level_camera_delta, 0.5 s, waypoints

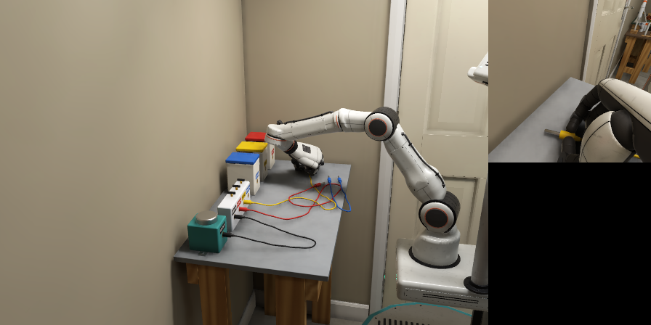R 245 775 1875, 2 86 51, 100 0 -5, 0, tips 24 51 154, 27 79 156, 10 63 90, -14 58 81, -31 59 73. Base. Camera 1624, -2 36 93, 100 4 0

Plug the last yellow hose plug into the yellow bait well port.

R491481502500490501501t502510495i502490495m500502499r499503498l500501499 B500500500
